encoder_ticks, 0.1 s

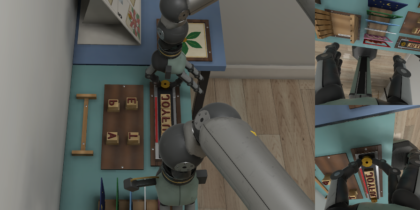R joints 110 76 -123 105 -75 0 -54, 440 -473 36, 1 0 -100, -99 15 -1, 21, tips 0 -21 144, 23 98 133, 0 17 146, -23 97 134. L joints 131 4 -114 96 -65 39 -88, 485 -28 250, 0 0 -100, 0 -100 0, 126, tips 0 76 145, 23 -74 147, 0 -74 147, -23 -74 147. Torso joints 709. Base. Camera 597 361 1214, -9 -54 -84, -99 9 5
3294,2915,651,3244,1194,2050,1436,21,0,-21,144,23,98,133,0,17,146,-23,97,134,3540,2096,752,3140,1307,2488,1042,126,0,76,145,23,-74,147,0,-74,147,-23,-74,147,709,0,0,2048

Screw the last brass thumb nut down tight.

3280,2917,670,3240,1189,2053,1738,6,0,-6,139,23,92,138,0,-5,137,-23,91,139,3540,2096,752,3140,1307,2488,1042,126,0,76,145,23,-74,147,0,-74,147,-23,-74,147,709,0,0,2048
